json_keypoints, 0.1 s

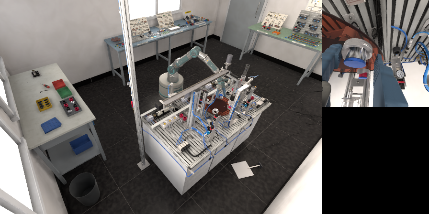R 747 168 933, 60 -12 -79, 40 90 16, 75. Base. Camera 1568 -1380 2240, -58 45 -68, 61 79 0
{"arm": {"points": [674.6, 182.5, 1027.8, 728.1, 125.3, 925.2, 765.6, 211.1, 940.9]}, "base": [0.0, 0.0, 0.000]}

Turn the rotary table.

{"arm": {"points": [661.4, 186.7, 1039.2, 715.6, 130.8, 936.7, 752.2, 214.8, 952.5]}, "base": [0.1, -0.2, 0.000]}
